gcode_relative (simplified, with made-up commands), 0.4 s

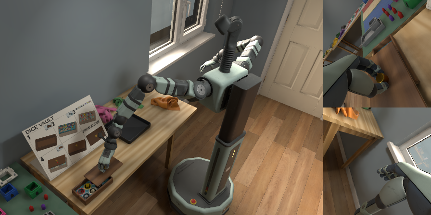R 438 -406 118, 0 2 -100, 73 68 2, 81, tips 13 -10 103, 18 89 104, 3 90 105, -11 90 102. L 154 760 87, 1 1 -100, 47 -88 -1, 14, tips 13 -27 104, 20 -54 106, 5 -52 105, -9 -36 47. Base. Camera -636 1194 1194, 55 -56 -62, -67 -74 8

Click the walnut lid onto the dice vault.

T2 G91 G1 X-2.6 Y10.3 Z-1.0 A0.2 B-0.3 C0.0 S0.6
T2 M100 (thumb) -0.3 2.8 0.9
T2 M100 (index) 0.3 -1.0 0.2
T2 M100 (middle) 0.0 -1.2 0.3
